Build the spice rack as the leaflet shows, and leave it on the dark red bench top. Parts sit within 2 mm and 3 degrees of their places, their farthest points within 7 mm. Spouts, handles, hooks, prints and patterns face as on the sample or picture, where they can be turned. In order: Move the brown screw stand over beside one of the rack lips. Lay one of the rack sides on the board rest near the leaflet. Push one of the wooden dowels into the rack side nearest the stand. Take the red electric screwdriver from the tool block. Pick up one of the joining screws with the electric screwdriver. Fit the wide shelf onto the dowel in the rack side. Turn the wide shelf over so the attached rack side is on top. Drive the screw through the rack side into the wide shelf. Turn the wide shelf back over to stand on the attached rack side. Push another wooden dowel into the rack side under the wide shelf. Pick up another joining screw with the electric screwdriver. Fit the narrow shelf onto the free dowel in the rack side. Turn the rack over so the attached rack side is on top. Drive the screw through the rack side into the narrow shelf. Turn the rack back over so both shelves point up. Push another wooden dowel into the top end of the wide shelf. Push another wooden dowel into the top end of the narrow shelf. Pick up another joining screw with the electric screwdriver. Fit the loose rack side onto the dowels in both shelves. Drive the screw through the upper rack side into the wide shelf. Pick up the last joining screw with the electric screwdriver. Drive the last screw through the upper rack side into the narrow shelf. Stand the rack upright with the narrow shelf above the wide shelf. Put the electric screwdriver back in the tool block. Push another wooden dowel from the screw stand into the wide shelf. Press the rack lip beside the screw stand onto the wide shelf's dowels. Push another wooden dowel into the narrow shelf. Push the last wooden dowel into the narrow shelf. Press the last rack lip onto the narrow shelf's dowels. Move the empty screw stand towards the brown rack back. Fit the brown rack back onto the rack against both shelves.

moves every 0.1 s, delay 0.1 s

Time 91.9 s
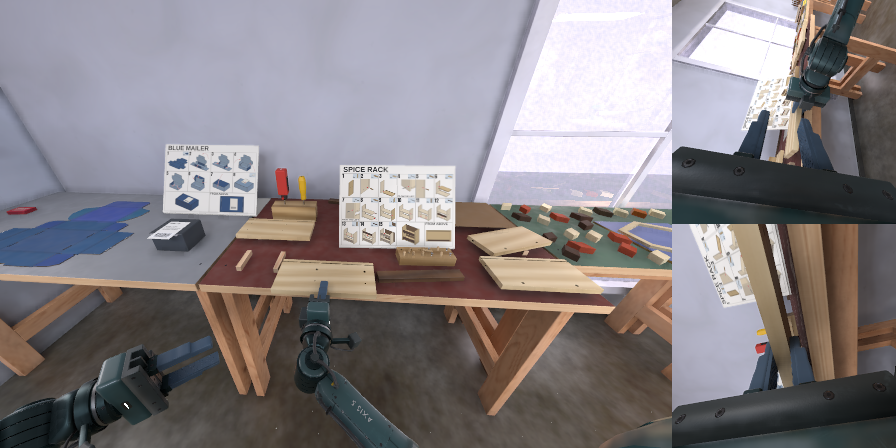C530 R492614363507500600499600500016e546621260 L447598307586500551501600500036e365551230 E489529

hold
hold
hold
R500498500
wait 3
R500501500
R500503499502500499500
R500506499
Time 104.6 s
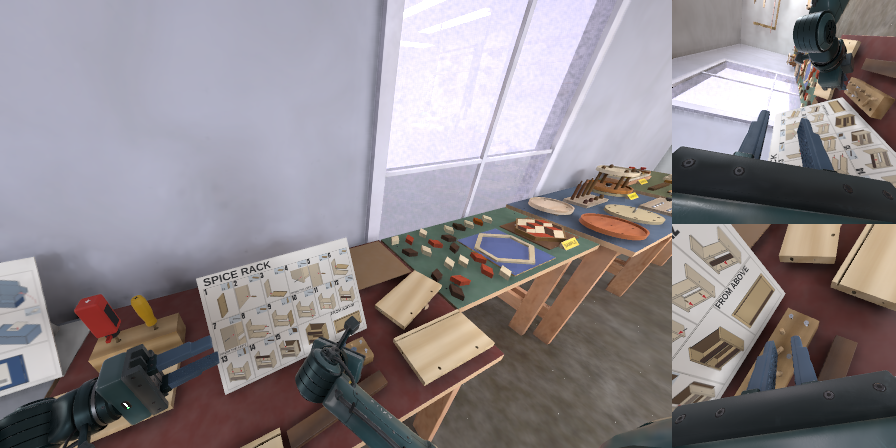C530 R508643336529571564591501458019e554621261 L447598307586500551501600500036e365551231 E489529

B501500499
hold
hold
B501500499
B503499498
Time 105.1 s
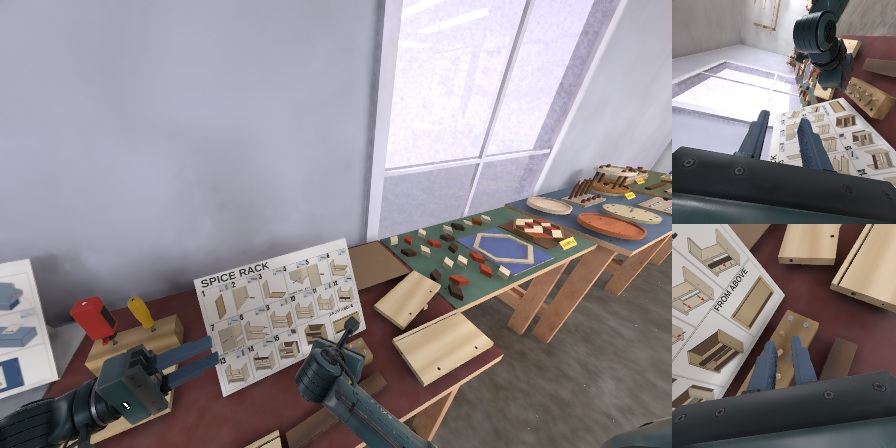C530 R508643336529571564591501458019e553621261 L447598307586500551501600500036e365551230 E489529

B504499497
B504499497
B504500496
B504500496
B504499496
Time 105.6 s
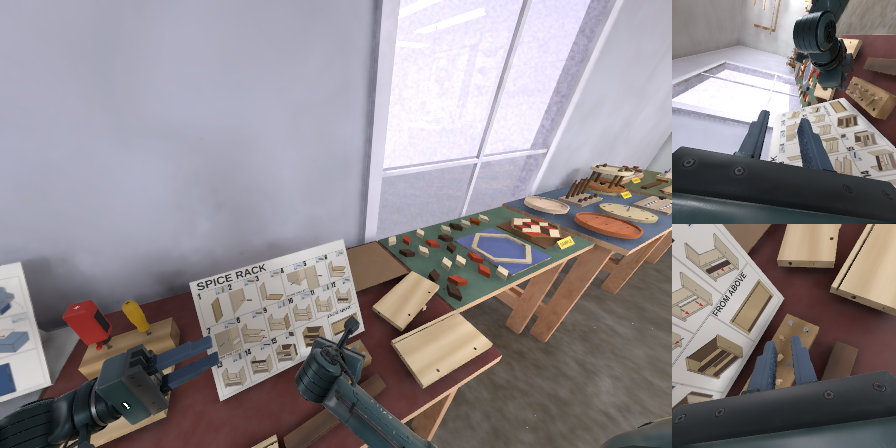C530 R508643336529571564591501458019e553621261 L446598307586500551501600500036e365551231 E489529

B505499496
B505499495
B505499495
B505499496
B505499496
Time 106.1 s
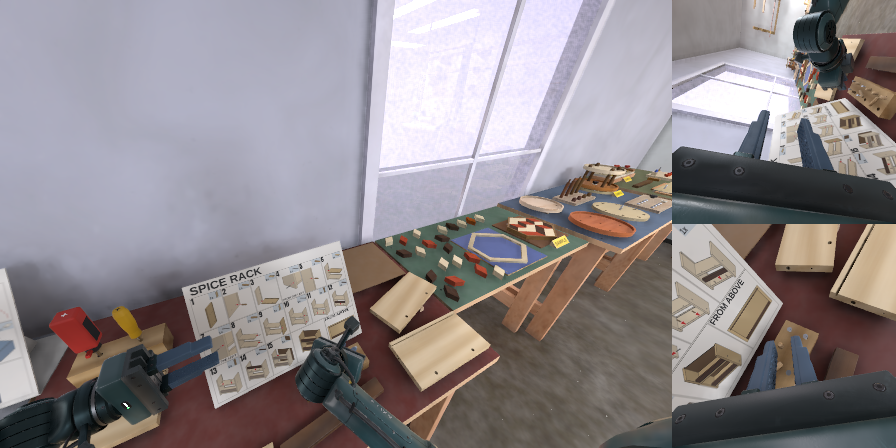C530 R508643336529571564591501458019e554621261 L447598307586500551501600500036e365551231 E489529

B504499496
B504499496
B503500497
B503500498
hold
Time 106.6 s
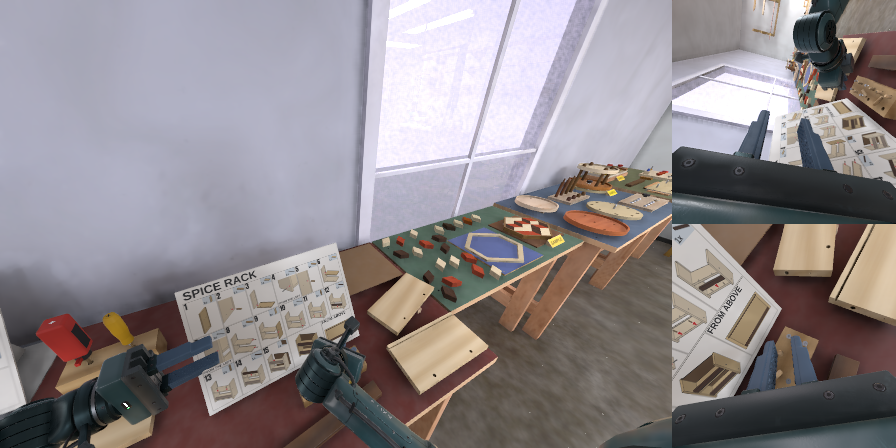C530 R508643336529571564591501458019e553621261 L446598307586500551500600500036e365551231 E489529

B501500499
hold
hold
hold
R497501503
R494502506501499500500
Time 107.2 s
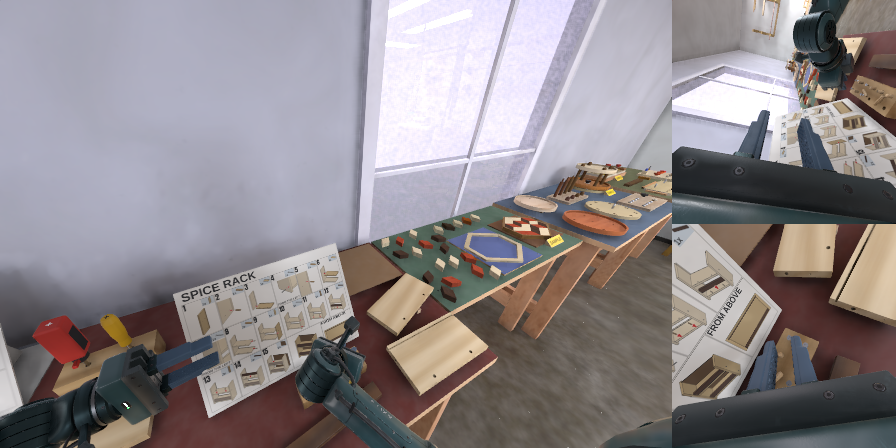C530 R508643336529571564591501458019e553621261 L447598307586500551501600500036e365551231 E489529

R493506507
R494510506
R496511504
R499510501500499500500
hold
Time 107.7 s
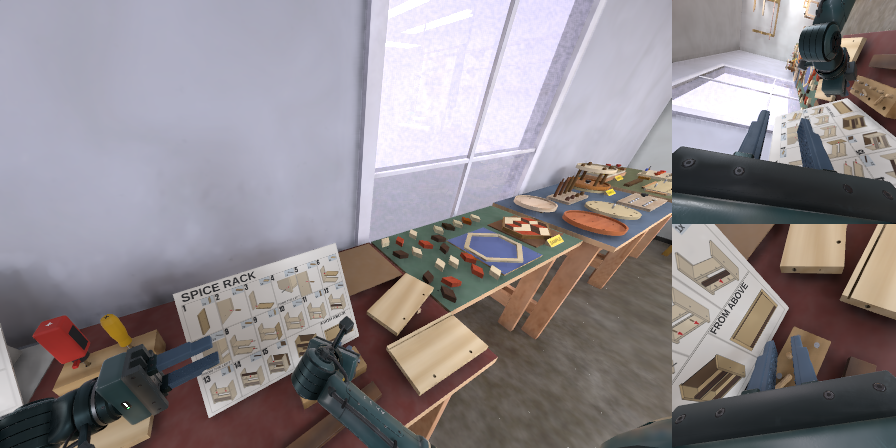C530 R505647339528571565591501459019e551621262 L447598307586500551501600500036e365551231 E489529

hold
hold
R500502500
R500505500
R500508501
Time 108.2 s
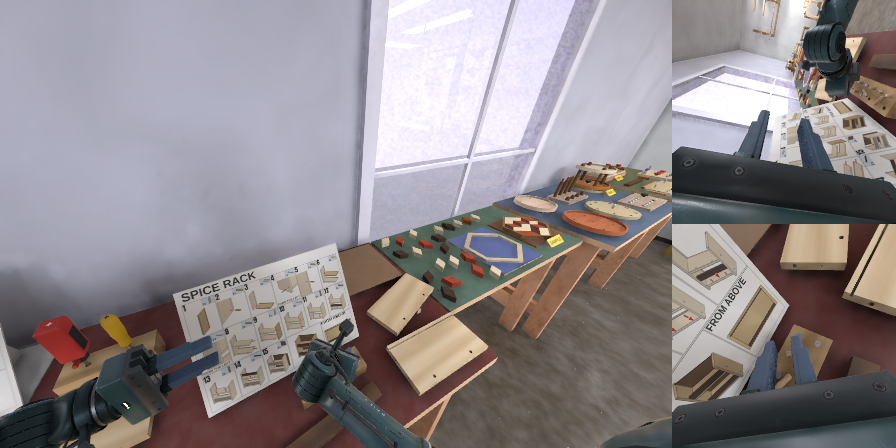C530 R505649339528571565591501460019e552621262 L447598307586500551501600500036e365551231 E489529

R500510501
R501510500
R501509500
R500507500500500501500
R500505500
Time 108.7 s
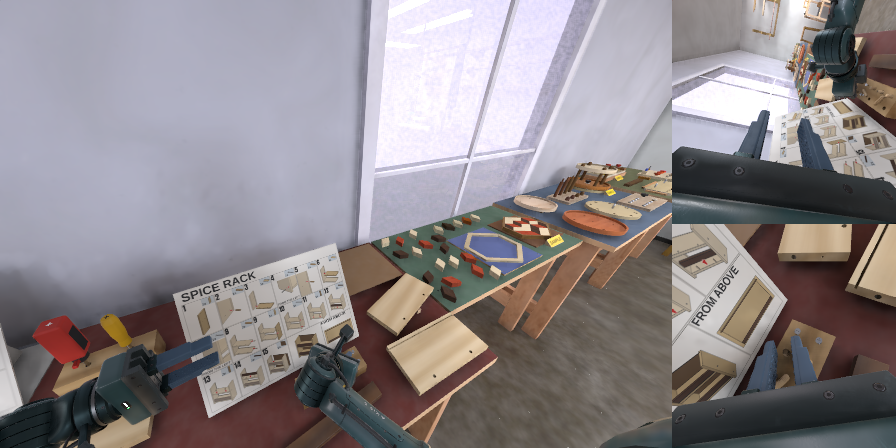C530 R505653339528571565591501460019e552621262 L447598307586500551501600500036e365551231 E489529

hold
hold
R500502500500500500481
hold
hold
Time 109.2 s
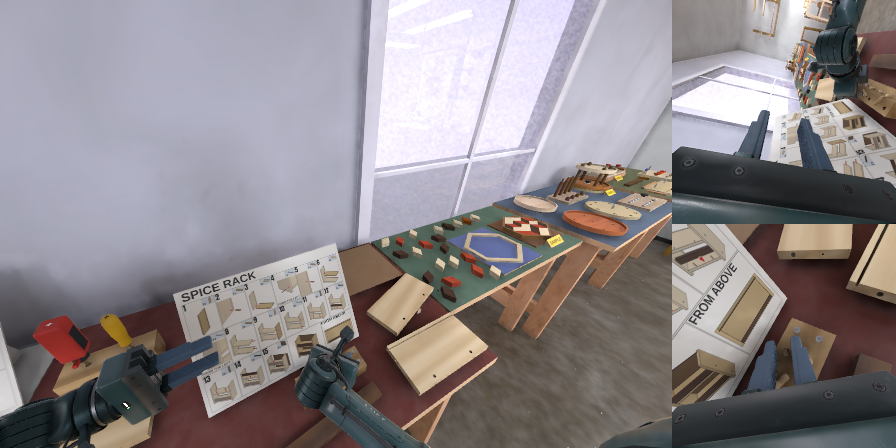C530 R505654339528571565591502459013e552621261 L447598307586500551501600500036e365551231 E489529

hold
hold
hold
hold
hold
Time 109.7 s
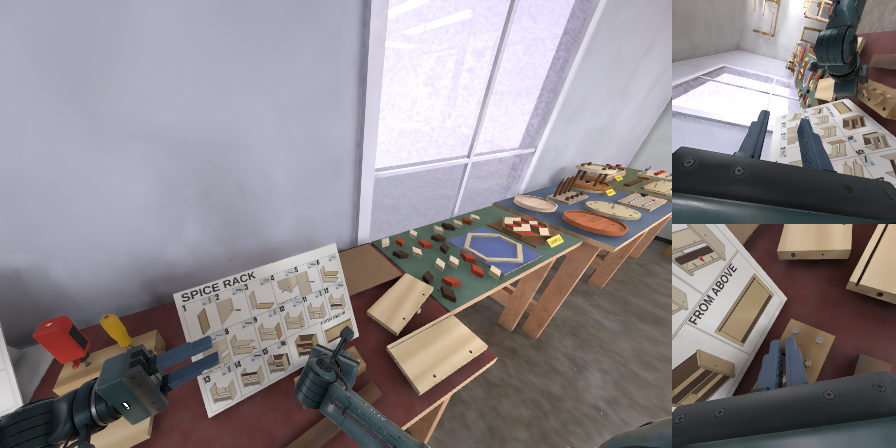C530 R505654339528570565591502459006e552621261 L447598307586500551501600500036e365551231 E489529

hold
hold
R500501500
R500497500
R500492500
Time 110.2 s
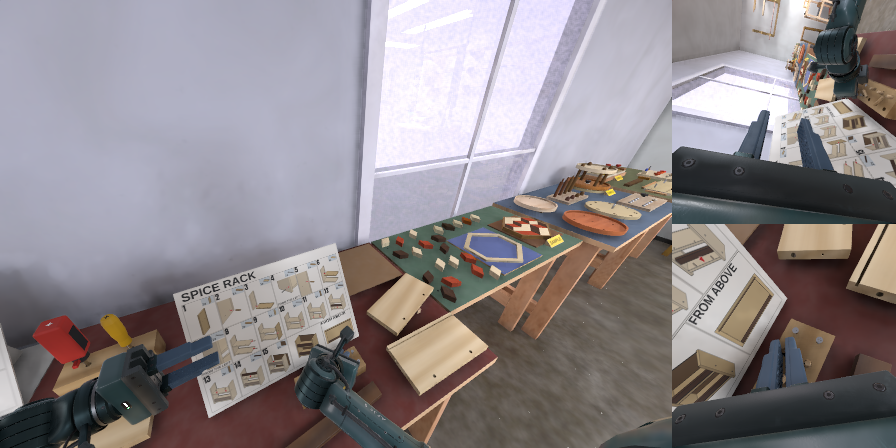C530 R505654339527571565591502460006e552621261 L447598307586500551501600500036e365551231 E489529

R500484500
R499479499500499500500
R496479493499494500500
R493482485497488499500
R489486476495481499500
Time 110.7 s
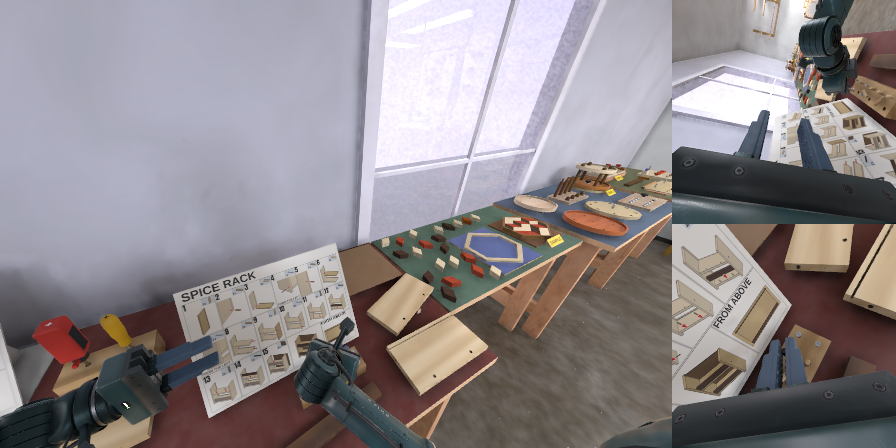C530 R504645337523572566594502465006e553621262 L447598307586500551501600500036e365551230 E489529

R486488471493475500500
R485490468492473499500
R484490466492473499500
R483491465492473499500
R482493466492473500500e513499498
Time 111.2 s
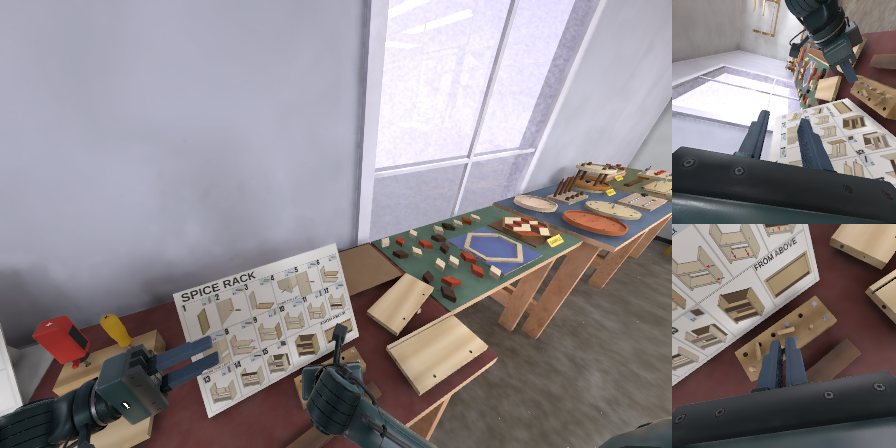C530 R496638320494580560599498512006e563621259 L446598307586500551501600500036e365551231 E489529

R480499467493473500500
R478504468494473500500
R475507469497473502500
R474509470500473504500
R474509471502473506500e514497499
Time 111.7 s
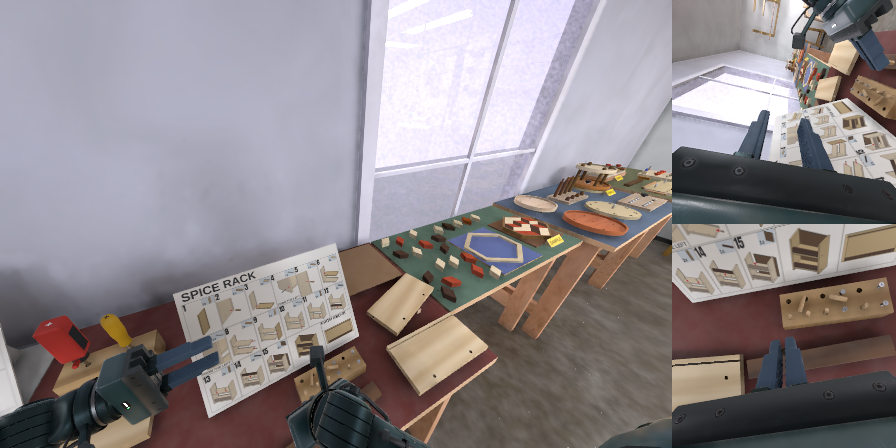C530 R484639303467584543581502559006e570620260 L447598307586500551501600500036e365551231 E489529

R474508471503473507500e514496503
R473508470504473507500e515491519
R474508470504473507500e513484535
R475508469504473507500e508480543
R476508470504473507500e501479544
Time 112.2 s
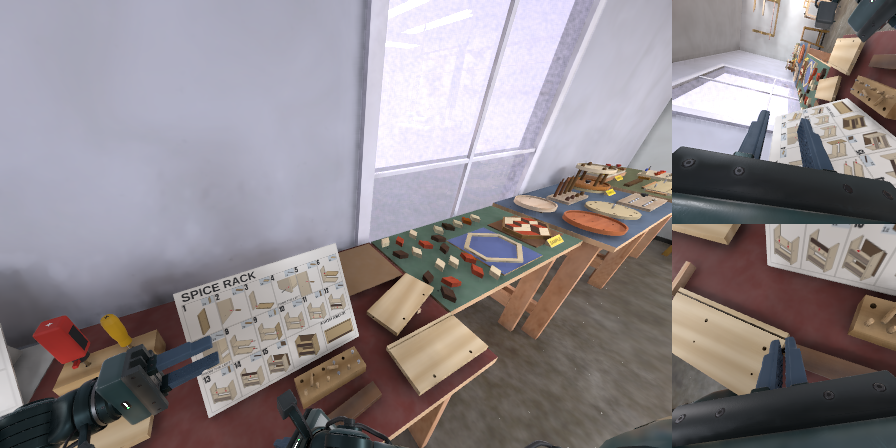C530 R470644287440576525542503591006e577616268 L447598307586500551501600500036e365551231 E489529

R479510473503476506500e494480540
R483512478503480505500e490483533
R489512487502488503500e491488522
R495511494500495501500e494493512
R499507498500498500500e497496507
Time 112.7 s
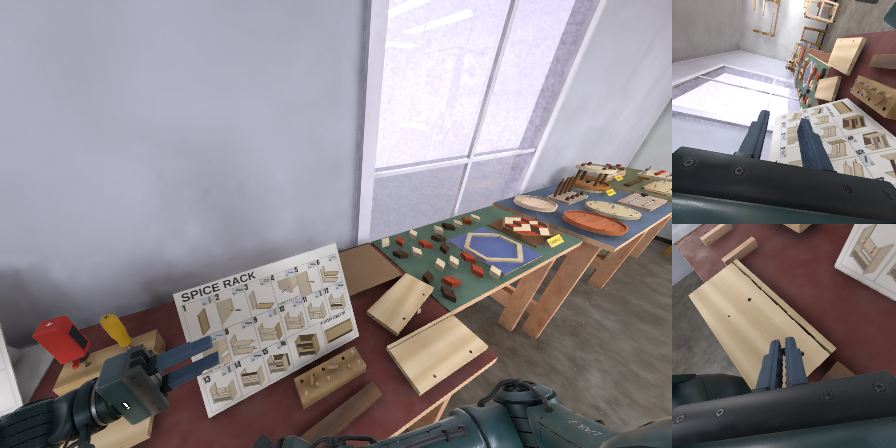C530 R461650275428569506508500600006e574607286 L447598307586500551501600500036e365551231 E489529

Re498497506
hold
hold
hold
R500501503e499496505
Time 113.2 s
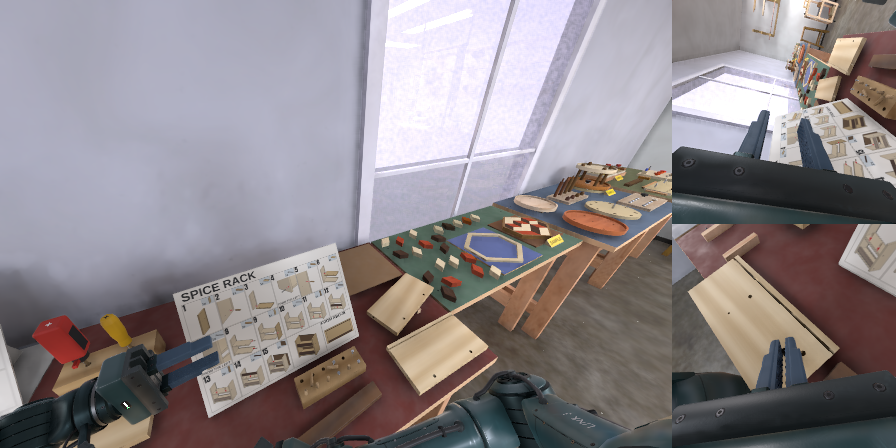C530 R461651275428569505507500600006e573605288 L447597307586500551501600500036e365551231 E489529

R500501507e498492510
R500502510e498490512
R500502512499500499500e498490512
R501504509e498493509
R501505505e499497504
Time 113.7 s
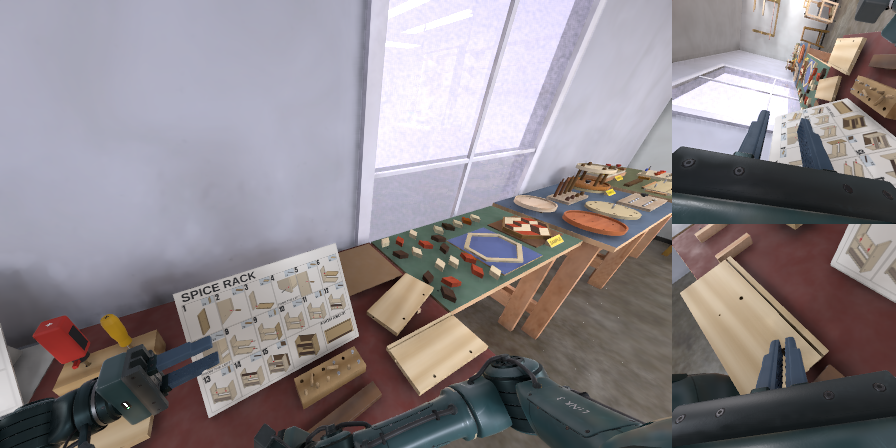C530 R461652279429570504507501600006e572601294 L447598307586500551501600500036e365551231 E489529

R500505503e499500500
R500506501e499501498
R500506500e499502498
R500505499500499500500e500502498
R500504500
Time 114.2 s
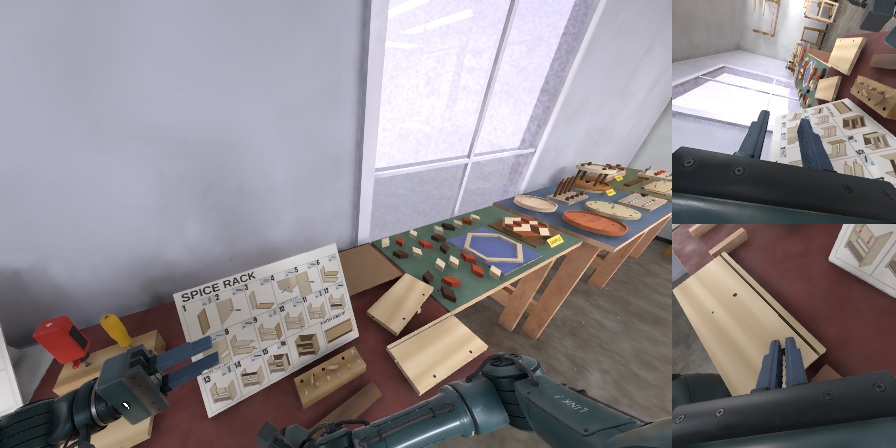C530 R461654280429570504507501600006e572601293 L447598307586500551501600500036e365551231 E489529

hold
hold
R500504500
R500506500
R500509500
R500510500
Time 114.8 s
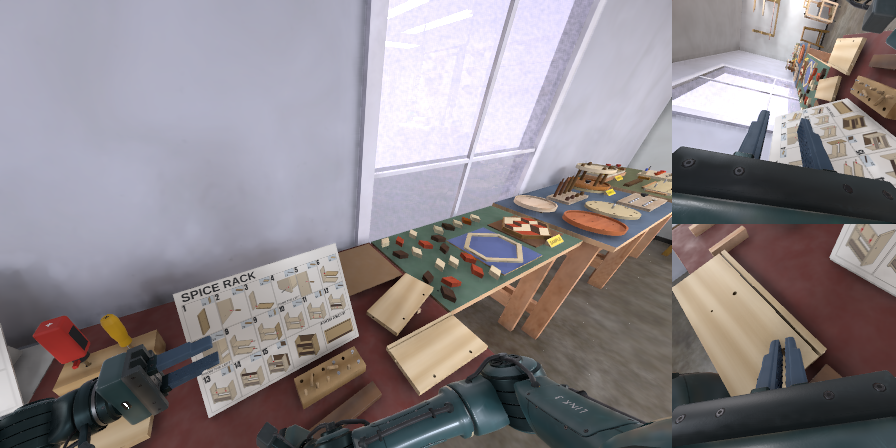C530 R460655280429570504506501600006e572602293 L446598307586500551500600500036e365551231 E489529

R500510500
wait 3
R500506500
R500505500
R500503500500500500500
R500501500500500500514
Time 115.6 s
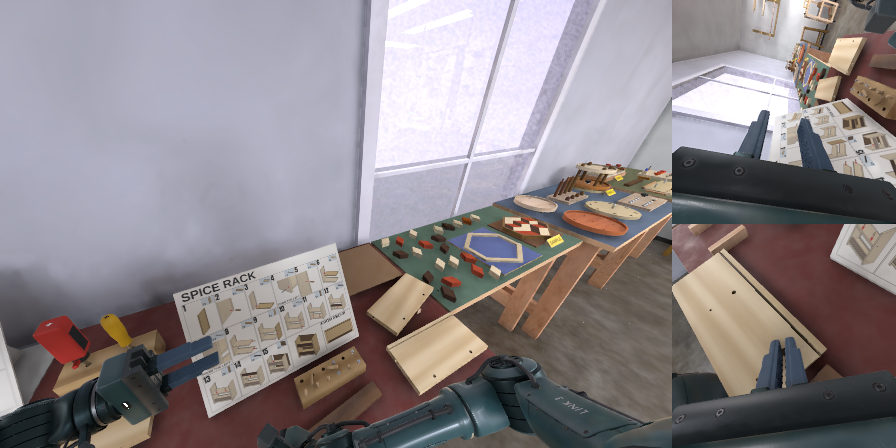C530 R460656280428570504506501600006e572602293 L447598307586500551500600500036e365551231 E489529

hold
hold
R500499500
R500498500
R500495501
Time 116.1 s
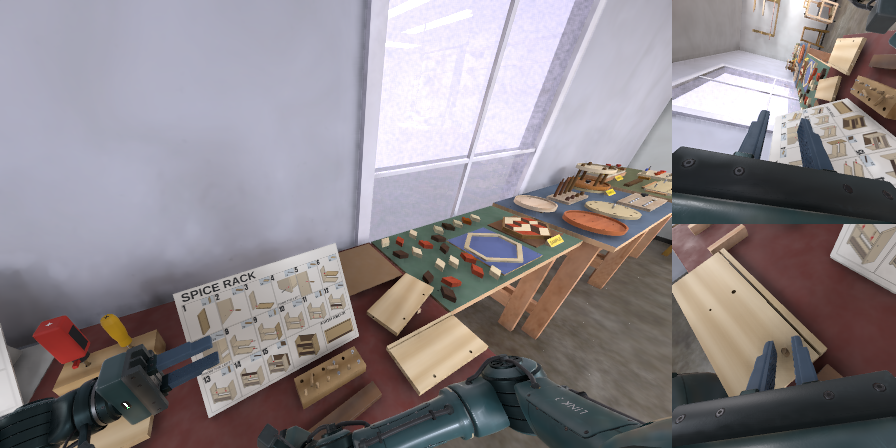C530 R461656280428570504506501600020e572602293 L447597307586500551501600500036e365551231 E489529

R501491501500501500500
R506486505500505501500
R513483509499510503500
R521484515498517505500
R528486520497523507500
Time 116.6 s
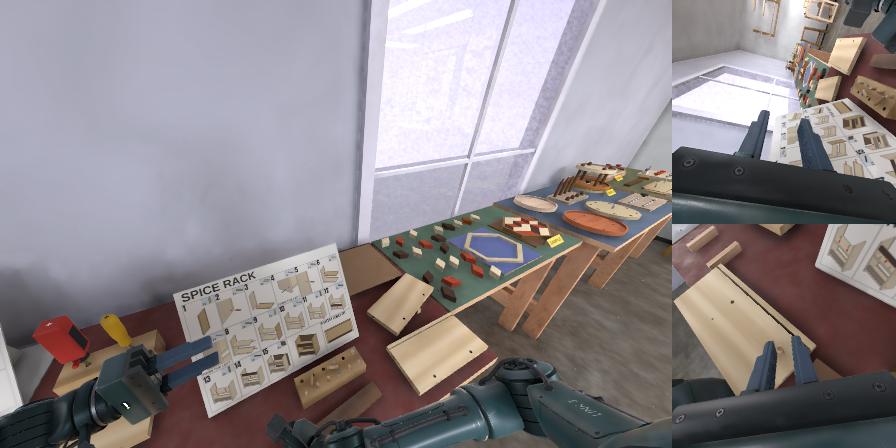C530 R466649284427567513520503598020e580602289 L447598307586500551501600500036e365551231 E489529

R532488523497526507500
R535488525497527507500
R535489524497527507500
R536489524497527508500e526503462
R538489523497525511500e528498462
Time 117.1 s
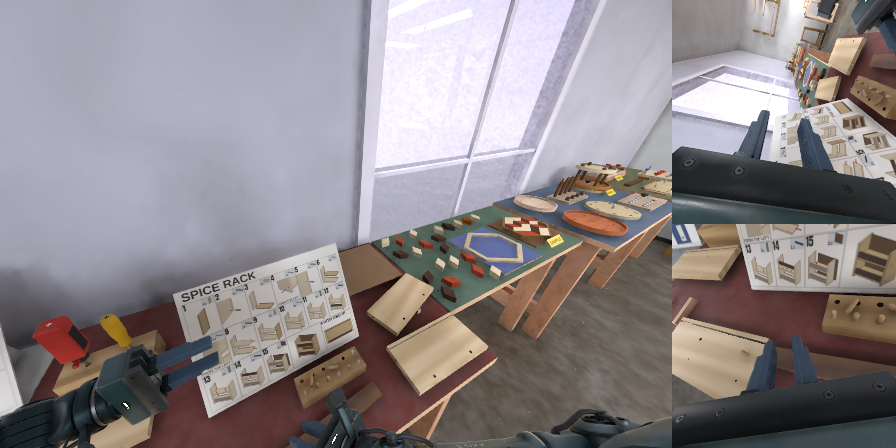C530 R483643295431560542559513579020e594605274 L446598307586500551501600500036e365551231 E489529

R542490523496523514500e531490464
R546491522496521517500
R548491521497520519500
R549491521497519520500
R550491522497520520500
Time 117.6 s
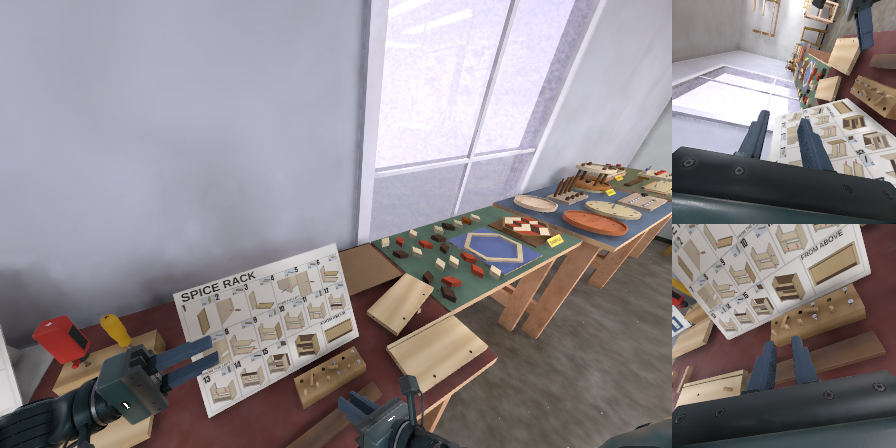C530 R510637309438542566578542546020e613596250 L446597307586500551501600500036e365551231 E489529

R550492522496520520500
R548493520496518520500
R540496516497513518500
R531500512497507515500e488505455
R526501511497504514500e474516449
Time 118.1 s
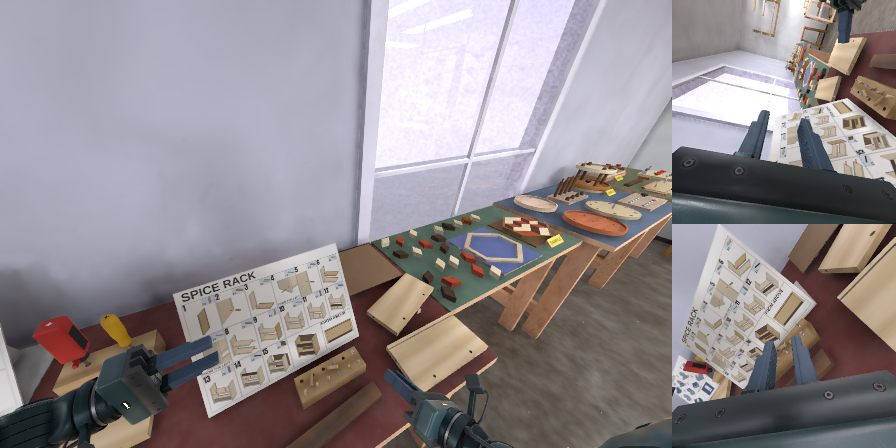C530 R531634317445529579570568524020e617591232 L446598307586500551501600500036e365551231 E489529

R527503511496504513500e452528441
R531506510494503514500e441532449
R532505510495501517500e453524474
R535507511494499520500e473517497
R540507514494499523500
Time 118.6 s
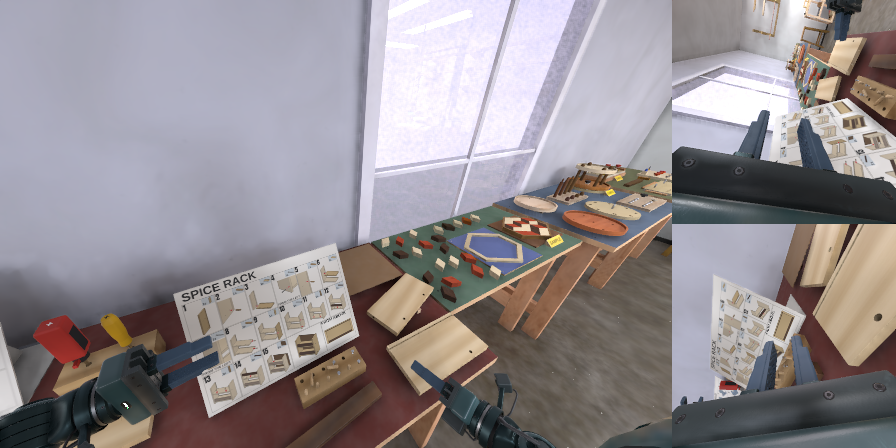C530 R550637323440519578545588513020e593605209 L447598307586500551501600500036e365551231 E489529

R545508516493499526500
R546508516492499526500
R542506515493499523500
R532505511495500517500
R520503507497500511500
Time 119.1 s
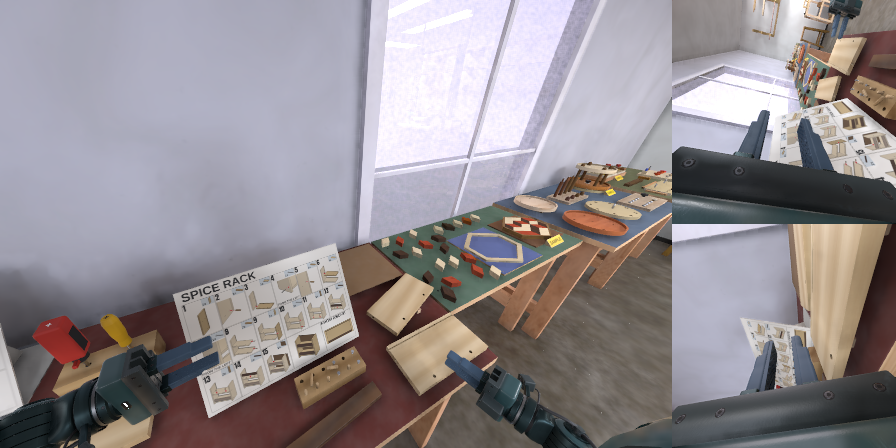C530 R572641330435500576503600502020e594610221 L446598307586500551500600500036e365551230 E489529

R509501503
hold
hold
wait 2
R500501500
R499501500
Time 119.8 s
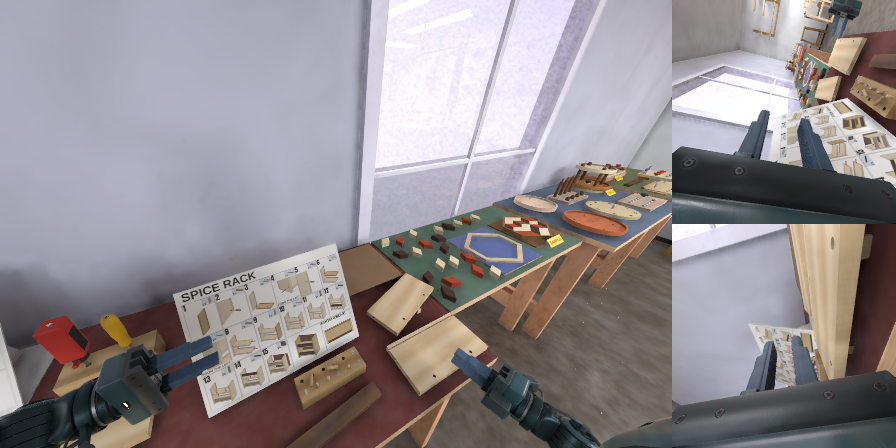C530 R574641331435498576499600501020e595610223 L447598307586500551501600500036e365551231 E489529

R499501500
hold
hold
hold
B498503492
B493508476
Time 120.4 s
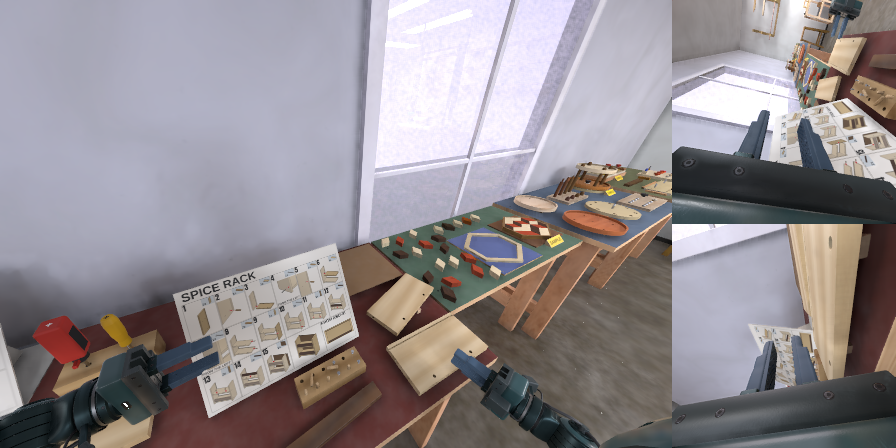C530 R574641331435499576499600501020e594610223 L446598307586500551501600500036e365551230 E489529

B488514459
B485518446
B484520440
B485520442
B487517452
